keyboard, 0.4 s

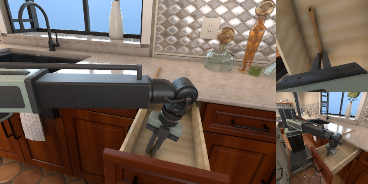R 64 434 445, -29 95 8, 92 30 -23, 10. Camera 1201, 2 42 91, 100 -4 0

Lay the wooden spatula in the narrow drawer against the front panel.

> w1 z12
